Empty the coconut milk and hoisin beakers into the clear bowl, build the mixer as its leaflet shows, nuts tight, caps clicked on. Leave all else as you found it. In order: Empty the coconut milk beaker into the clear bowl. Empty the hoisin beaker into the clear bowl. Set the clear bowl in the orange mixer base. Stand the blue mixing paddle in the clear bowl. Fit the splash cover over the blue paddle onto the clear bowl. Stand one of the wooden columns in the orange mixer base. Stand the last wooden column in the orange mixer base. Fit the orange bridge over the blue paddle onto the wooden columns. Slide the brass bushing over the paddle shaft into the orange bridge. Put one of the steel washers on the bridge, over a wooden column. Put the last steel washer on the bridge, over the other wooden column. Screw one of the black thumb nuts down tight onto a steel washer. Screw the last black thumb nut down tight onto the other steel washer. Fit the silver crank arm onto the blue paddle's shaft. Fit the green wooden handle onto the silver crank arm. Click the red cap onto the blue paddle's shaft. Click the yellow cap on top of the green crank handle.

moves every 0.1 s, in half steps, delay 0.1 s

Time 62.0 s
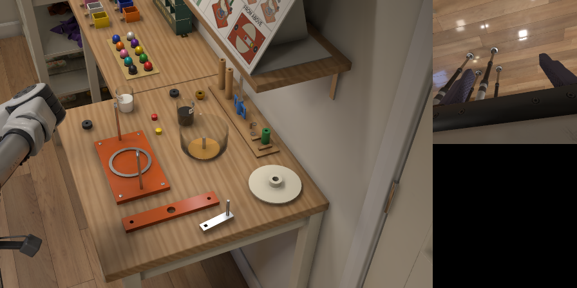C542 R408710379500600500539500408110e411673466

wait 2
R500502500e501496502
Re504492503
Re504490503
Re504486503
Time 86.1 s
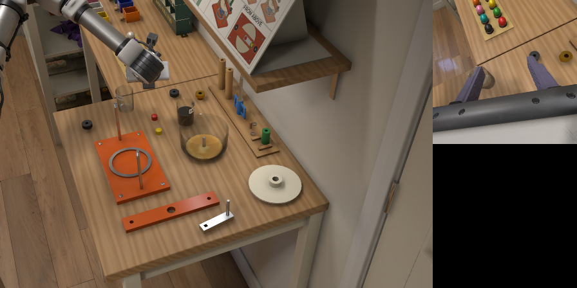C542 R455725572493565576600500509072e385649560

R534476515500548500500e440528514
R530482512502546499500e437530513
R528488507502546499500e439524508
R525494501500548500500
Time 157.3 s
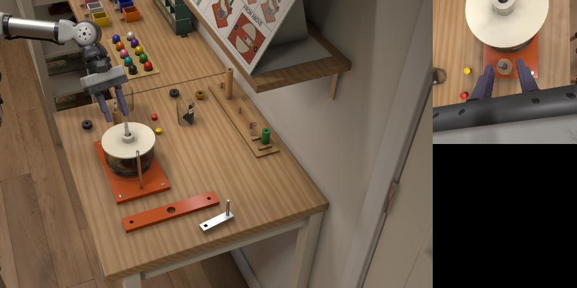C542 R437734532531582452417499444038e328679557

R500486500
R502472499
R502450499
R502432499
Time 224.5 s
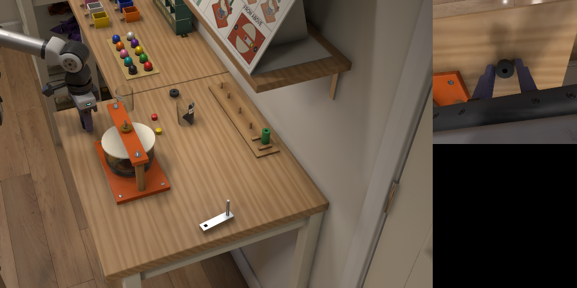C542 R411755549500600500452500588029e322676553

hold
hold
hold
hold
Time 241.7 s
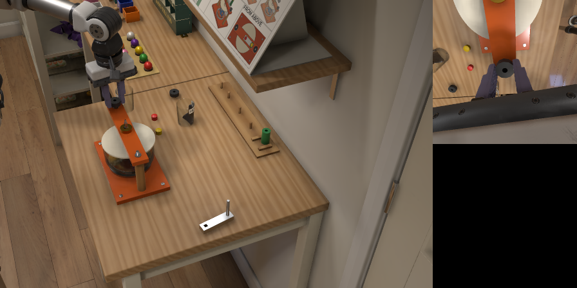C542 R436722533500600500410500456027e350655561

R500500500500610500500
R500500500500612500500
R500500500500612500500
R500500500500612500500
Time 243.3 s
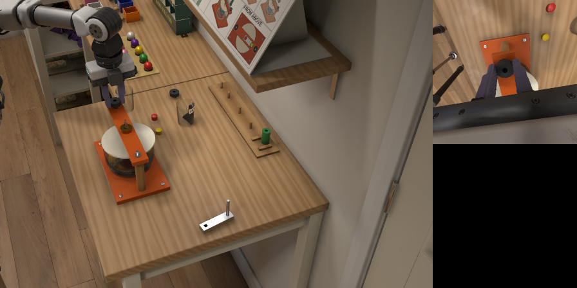C542 R436722533500600500594500535027e353676566

R499502498498612501500
R499502498498612501500e501512502
R499502498500612500500e499490498
R499502498500612500500
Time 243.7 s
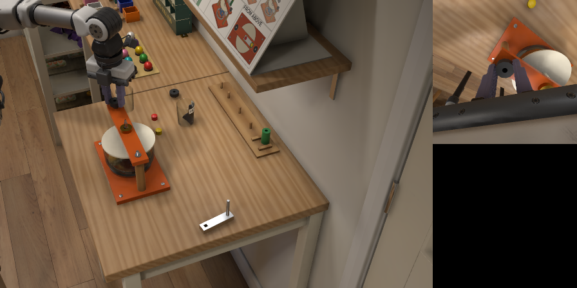C542 R436722533500600500590500456027e353676566

R499502498500612500500
R499502498500610500500
R499502498500604500500
R499502498500594500510
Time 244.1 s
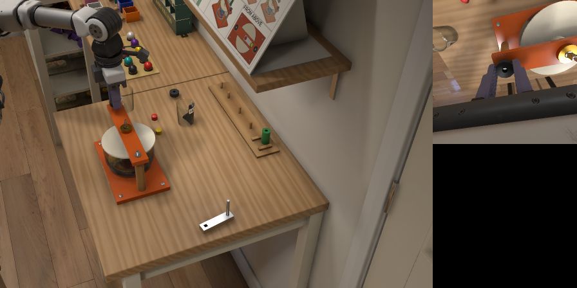C542 R436722533501600500531500405027e353677566

R497502499500568500508
R497502499500540500500
R497502499500518500500
R500500500
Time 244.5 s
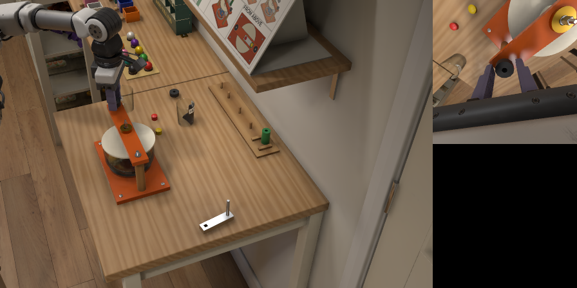C542 R436722533501600500488500401035e354681566

hold
hold
hold
hold
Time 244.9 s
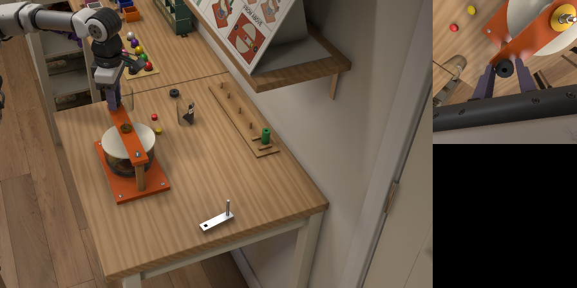C542 R436722533501600500487500401035e354681566

R500500500500470500500
R500500500500438500500
R500500500500412500500
R500500500500398500500
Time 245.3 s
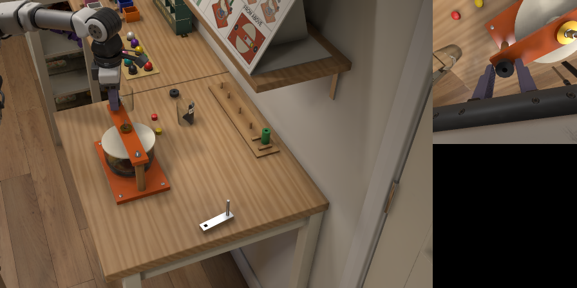C542 R436722533501600500516500401035e353680566

R500500500498390501500
R500500500498388501500
R500500500500388500500
R500500500500388500500
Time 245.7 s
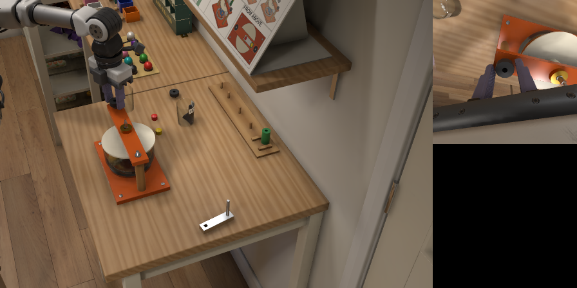C542 R436722533500600500582500443035e352674566

R500500500500388500500
R501500502500388500500
R500500500500390500500
R500500500500390500500
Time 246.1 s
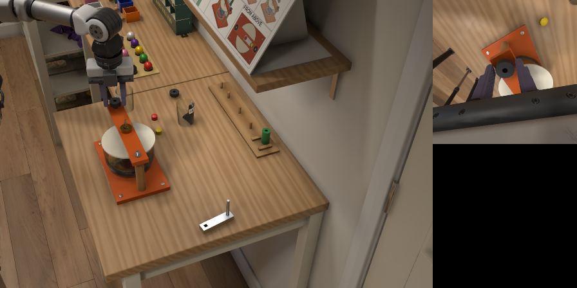C542 R436722533500600500598500520035e351668564

R500500500500388500500
R500498500500388500500
R500498500500388500500
R500500500500388500500
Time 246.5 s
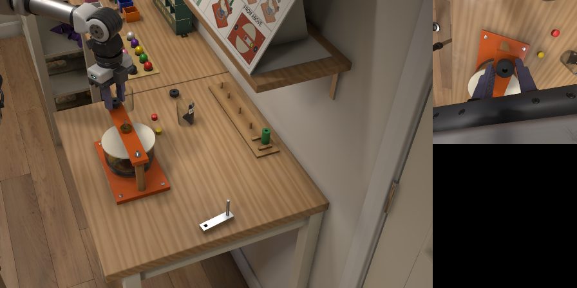C542 R436722533500600500553500585035e351661563

R500500500500388500500
R500500500499388498500e496484493
R500500500502388499500e497498499
R500500500500390500500
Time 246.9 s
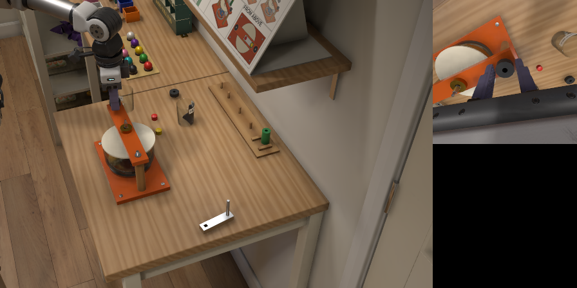C542 R436722533500600500474500597035e350654561

R502500499500390500500e501502502
R500500500500388500500e500502500
R500500500500388500500e501506502
R500500500500388500500e501504502
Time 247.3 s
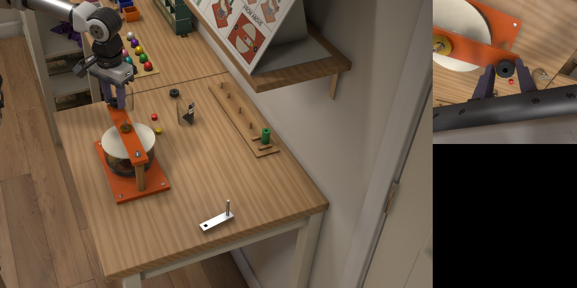C542 R436722533500600500412500548035e350654561

R500500500500388500500
R500500500500390500500e500502500
R500500500500396500500e501508502
R500500500500406500483
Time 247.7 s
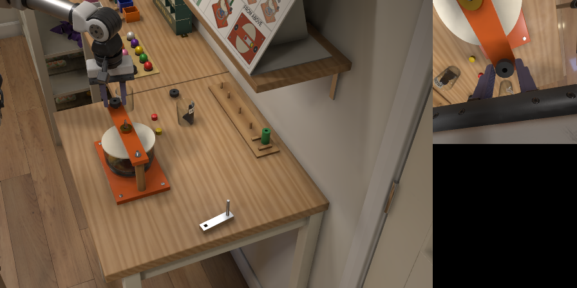C542 R436722533500600500405500470035e350653560

R500500500500432500500
R500500500500466500500
R500500500500514500500
R500500500500554500500
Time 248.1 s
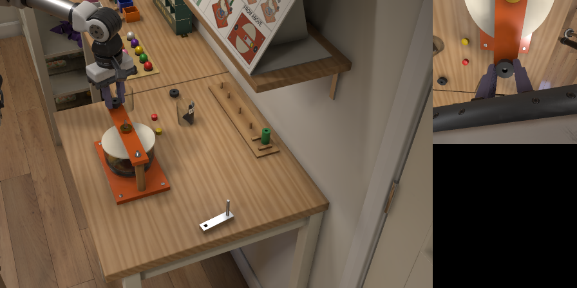C542 R436722533500600500423500436027e350651559

R500500500500586500500
R500500500500602500500e503542514
R500500500500610500500
R500500500500612500500
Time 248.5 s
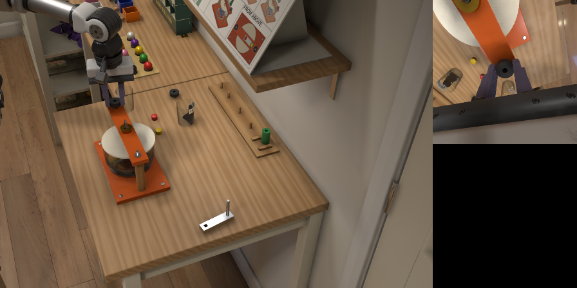C542 R436722533500600500400500494027e350657562

R500500500500612500500
R500500500500612500500
R500500500500612500500
R500502500500612500500
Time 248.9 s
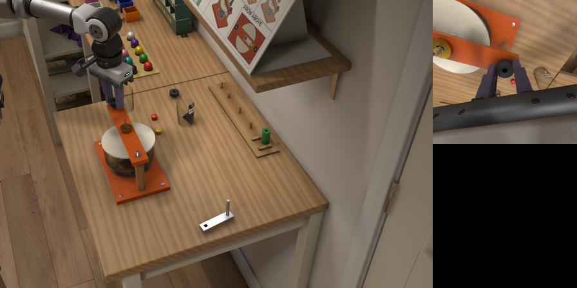C542 R436722533500600500427500568027e351664564

R500502500500612500500
R500502500500612500500e505536506
R500502500500612500500
R500502500500612500500
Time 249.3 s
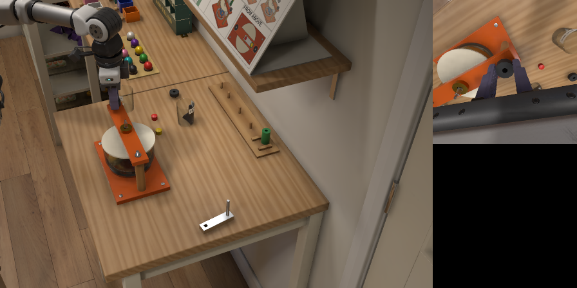C542 R436722533500600500500500600027e352671565

R500502500500612500500
R500502500500612500500e503506501
R500502500500612500500e497490499
R500502500500612500500
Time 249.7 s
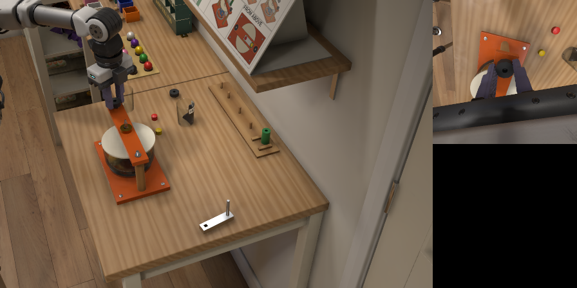C542 R436722533500600500573500569027e353676566

R499502498500612500500
R499502498500612500500e500502500
R499502498500612500500e495486498
R499502498500612500500
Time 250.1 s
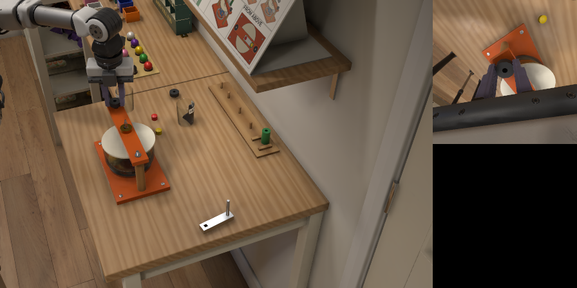C542 R436722533500600500600500494027e353676566

R499502498500612500500
R499502498500612500500e497494499
R499502498500612500500e496482497
R499502498500610500500
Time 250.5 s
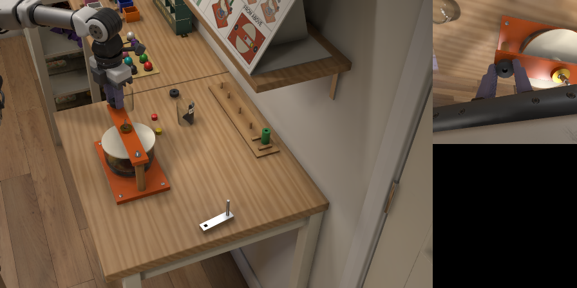C542 R436722533500600500565500424027e353676566

R499502498500606500500
R497502499500594500510
R497502499500568500508
R497502499500540500500
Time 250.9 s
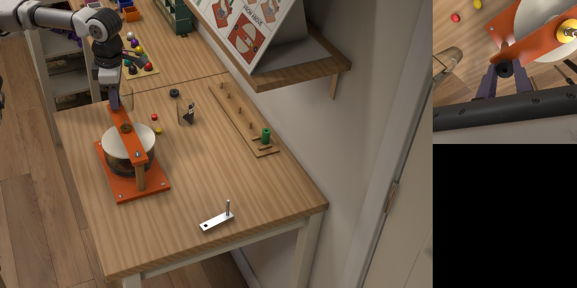C542 R436722533501600500499500400027e353678566

hold
R497502499500504500500
R500500500
hold
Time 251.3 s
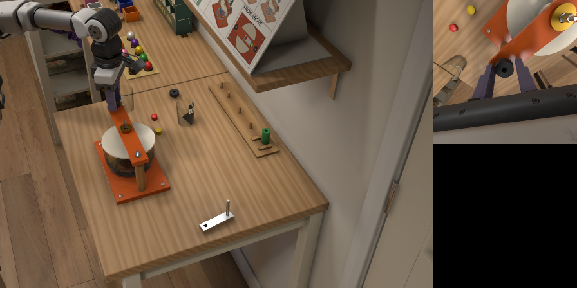C542 R436722533501600500487500401035e353679566

hold
hold
R500500500500470500500
R500500500500438500500
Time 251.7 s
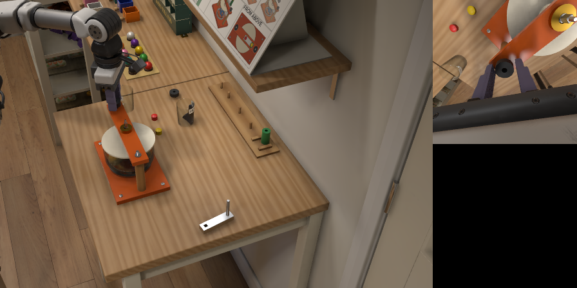C542 R436722533501600500489500401035e353679566

R500500500501412502500
R500500500500396500500
R500500500500390500500
R500500500500388500500
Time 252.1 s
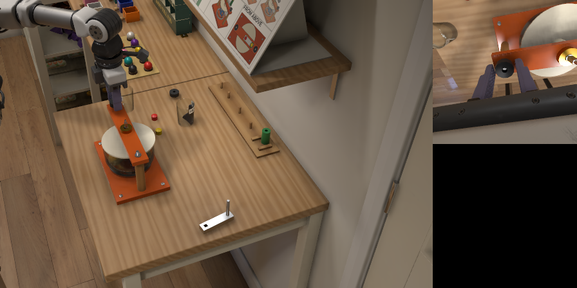C542 R436722533500600500553500415035e353675566

R500498500500388500500
R500500500499386498500
R500500500499386498500
R500500500500388500500
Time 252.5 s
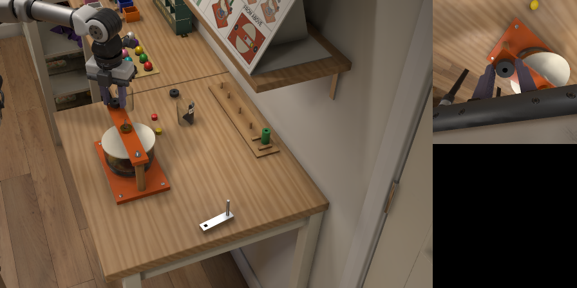C542 R436722533500600500598500481035e351669565

R500498500500388500500
R501498502500388500500
R500500500499388498500
R500500500499388498500
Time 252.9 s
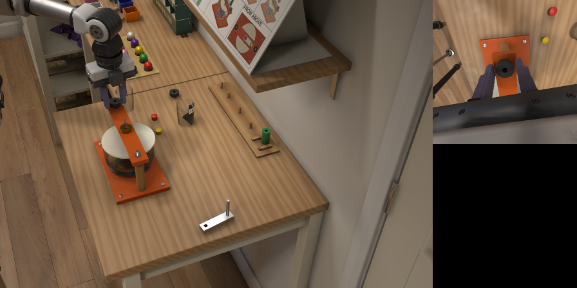C542 R436722533500600500581500558035e351661563

R500500500500388500500
R502500499500388500500
R502500499500386500500e500496500
R500500500500386500500e499506503
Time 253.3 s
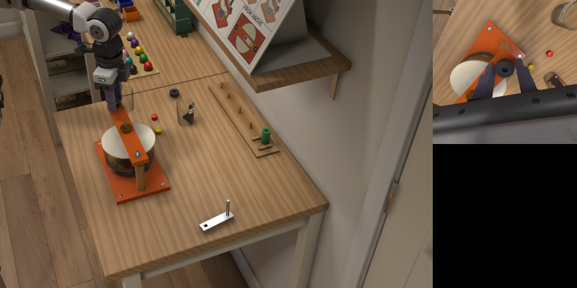C542 R436722533500600500513500599035e351653560

R500500500500388500500e500498500
R500498500500388500500e498500501
R500498500500388500500
R500500500500388500500e497498499
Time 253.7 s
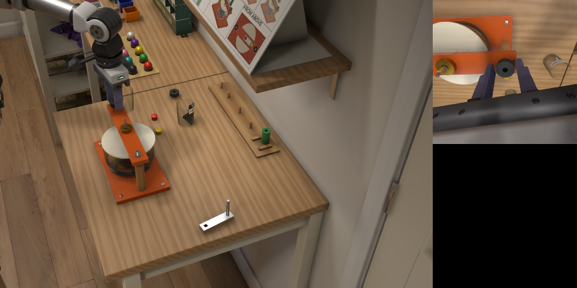C542 R436722533500600500436500577035e351654561

R500500500500388500500e498504501
R500500500500388500500e498500501
R500500500500394500500e499508503
R500500500500406500483
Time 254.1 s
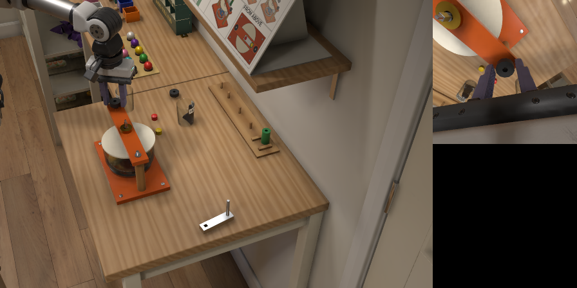C542 R436722533500600500400500506035e351653560

R500500500500432500500e499494498
R500500500500466500500
R500500500500512500500
R500500500500552500500
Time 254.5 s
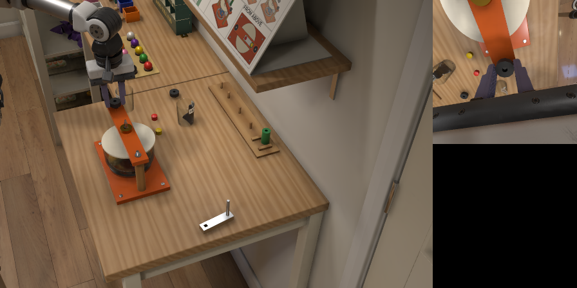C542 R436722533500600500405500468029e350653560

R500502500500582500500
R500502500500600500500
R500502500500608500500
R500502500500608500500
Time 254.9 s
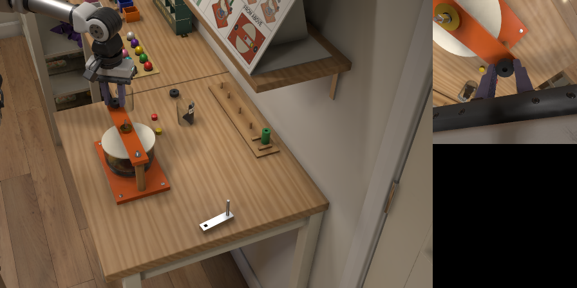C542 R436722533500600500404500528029e351658562

R500502500500608500500
R500502500500608500500e504538509
R500502500500608500500
R500502500500608500500
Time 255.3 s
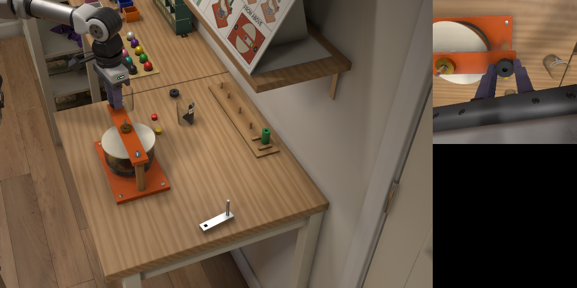C542 R436722533500600500452500588029e351665564

R500502500500610500500
R500502500500610500500
R500502500500608500500
R500502500500608500500
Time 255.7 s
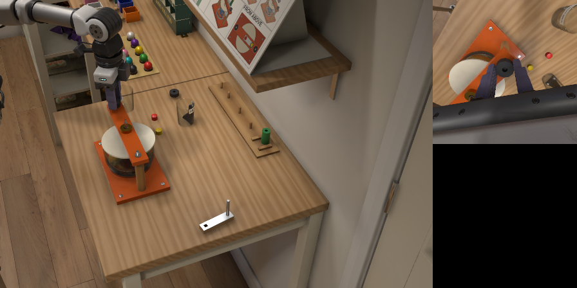C542 R436722533500600500529500596029e352671565

R500502500500608500500
R500502500500608500500e503508501
R500502500500608500500e496496500
R500502500500608500500
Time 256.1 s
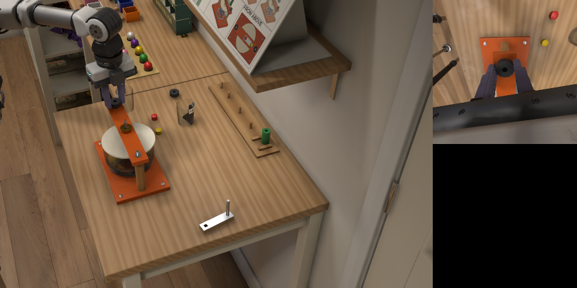C542 R436722533500600500588500548029e353675566

R500502500500608500500
R500502500500608500500e496496500
R500502500500610500500e495484498
R500502500500610500500
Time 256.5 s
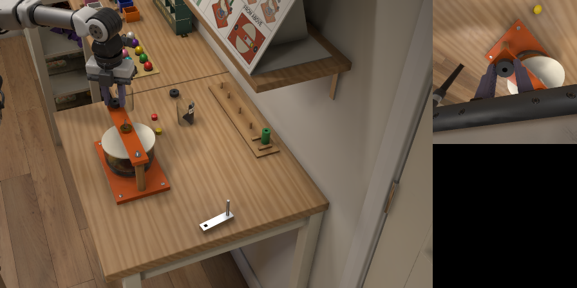C542 R436722533500600500596500472029e353676566

R499502498500608500500
R500502500500608500500e500500500
R500502500500604500500e496482497
R500502500500594500500
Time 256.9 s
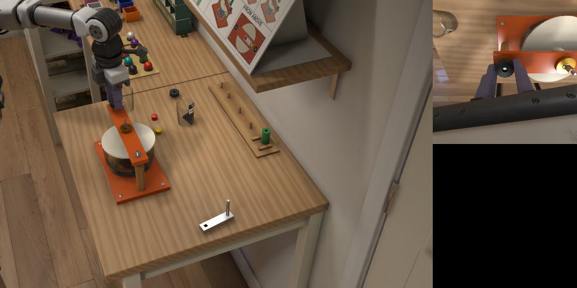C542 R436722533500600500549500413029e353676566

R500500500498568501500
R500500500500542500500
hold
R499500498500506500500
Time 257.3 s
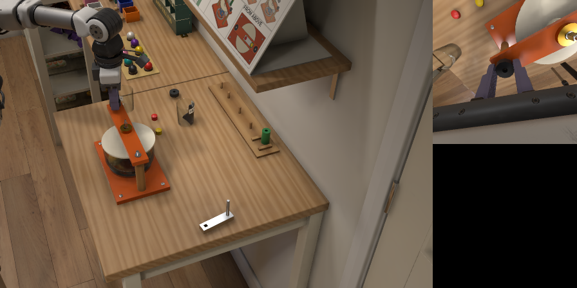C542 R436722533500600500509500400028e353676566

R500500500
hold
R500500500500502500500
R500500500500510500500
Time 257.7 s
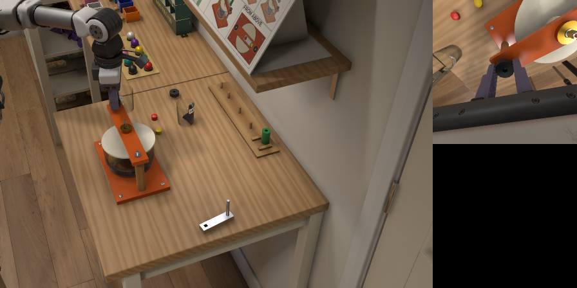C542 R436722533500600500508500400027e353676566

R500500500500522500500
R500500500500528500500
R500500500500528500500
R500500500500520500500
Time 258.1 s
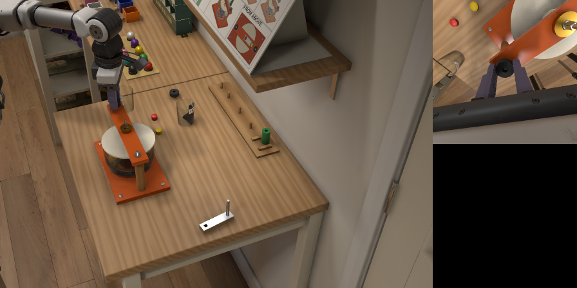C542 R436722533500600500494500400027e353677566

hold
hold
R500500500500504500519
hold
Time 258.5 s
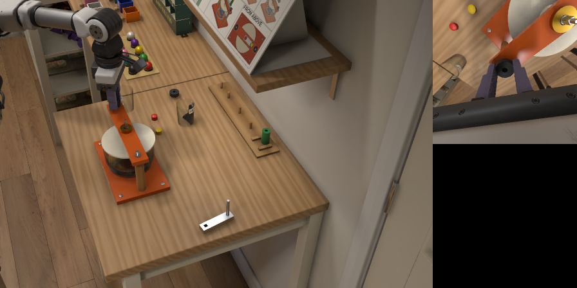C542 R436722533500600500489500401027e353677566

hold
hold
hold
hold
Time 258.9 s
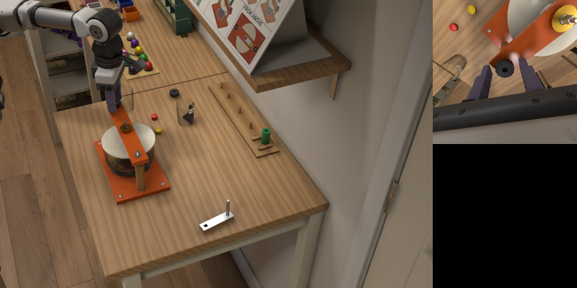C542 R436722533500600500488500401046e353678566

hold
hold
Re495482498
Re488454495
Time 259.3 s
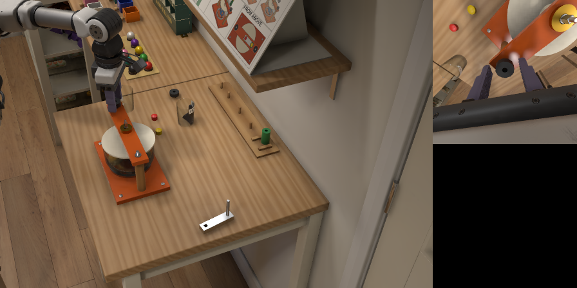C542 R436722533500600500487500401046e353678566

Re487438491
Re488436488
Re492444488
hold
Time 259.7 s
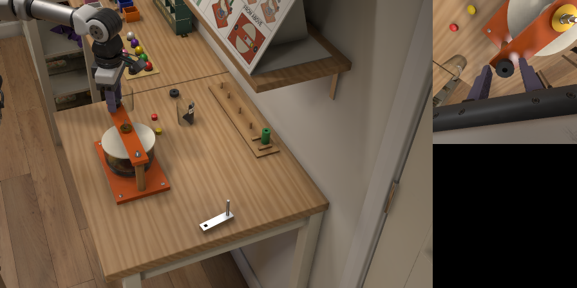C542 R436722533500600500487500401046e351666564

hold
hold
R503486501
R503474501
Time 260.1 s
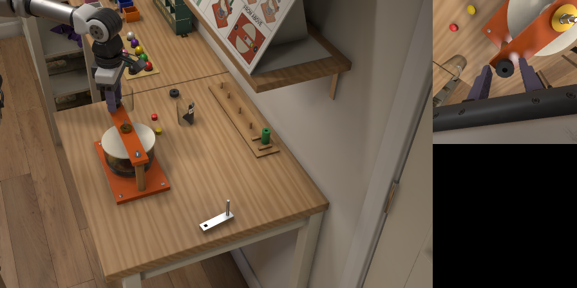C542 R436722533500600500487500401046e351663563

R504466503
R505466506500496500500
R520480517500484500500
R533498531500470500500
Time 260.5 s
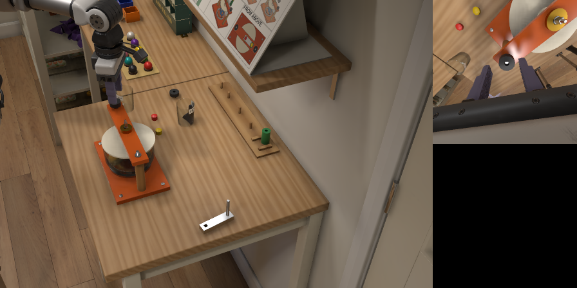C542 R437715534500600500490500401046e351660563

R551514551500452500500
R564522567500438500500e547490506
R566532577500432500500
R563538583500434500500
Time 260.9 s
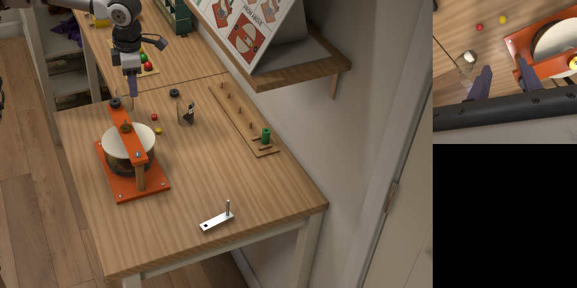C542 R449719545500600499526500404046e359658564

R554548587502438499500
R548554588501442497500
R542560586501444497500
R540564585502442499500
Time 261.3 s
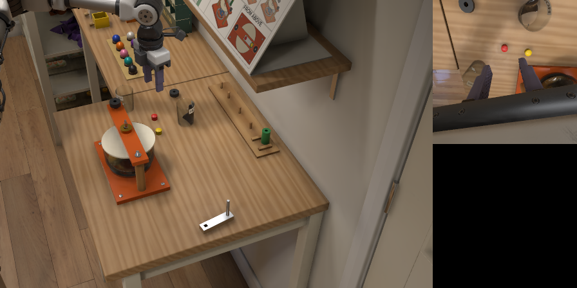C542 R460729563500600499565499424046e369662565

R535566585502440499500
R533564582502438499500
R527558574502442499500
R522550558502448499500
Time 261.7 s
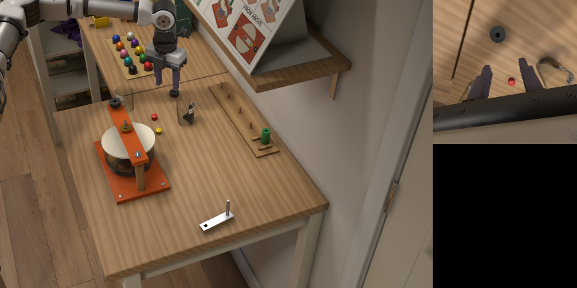C542 R468742580500600499591500459046e378669567

R515536539502462499500
R510522524502478499500
R505510511500490500500
hold
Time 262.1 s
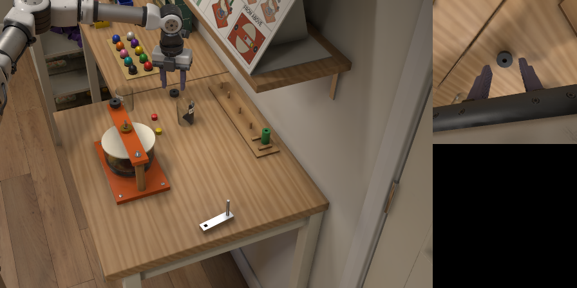C542 R471749588500600500598500482046e384674567

R501500502
hold
hold
R500506500
